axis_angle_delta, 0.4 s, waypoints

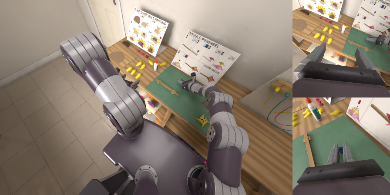R 621 158 43, 40 73 -55, 88 -47 1, 17. L 289 391 222, 86 12 -50, 16 -99 4, 94. Base. Camera -6 42 795, 38 29 -88, 61 -79 0

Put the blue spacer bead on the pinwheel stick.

right position: -3.6 -1.7 6.4; rotation: -0.30 0.48 0.82 0.6; gripper: 0.0
left position: 0.0 0.0 0.0; rotation: 0.51 -0.84 0.20 0.1
base: 0.0 0.1 0.1
